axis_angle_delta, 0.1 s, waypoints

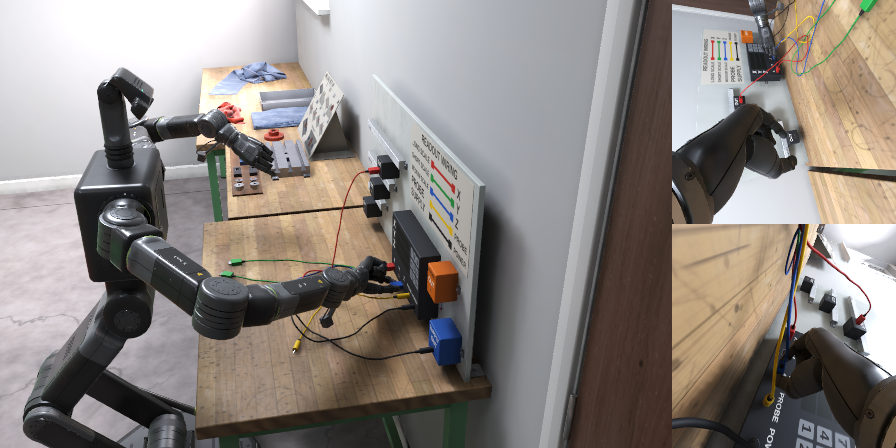R 634 -198 67, 93 3 -36, -3 100 2, 6, tips 15 33 124, 16 63 125, 6 45 63, -10 43 56, -22 41 51. L 371 327 195, 67 24 -70, -35 94 0, 19, tips 15 -23 125, 15 -70 126, 7 -44 74, -10 -40 66, -22 -39 59. Base. Camera 292 -1503 908, 14 89 -44, 99 -17 -3

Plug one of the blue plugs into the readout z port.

right position: 1.0 0.0 0.0; rotation: 0.69 -0.18 -0.70 2.0; gripper: 0.0; thumb: 0.3 3.3 -1.6; index: 0.5 -3.4 -1.7; middle: 0.0 0.0 0.0; ring: 0.0 0.0 0.0; little: 0.0 0.0 0.0
left position: 0.1 0.0 0.0; rotation: 0.03 0.45 -0.89 0.3; thumb: 0.0 0.0 0.0; index: 0.0 0.0 0.0; middle: 0.0 0.0 -0.1; ring: 0.0 0.0 -0.1; little: 0.0 0.0 0.0
base: 0.1 0.1 0.0
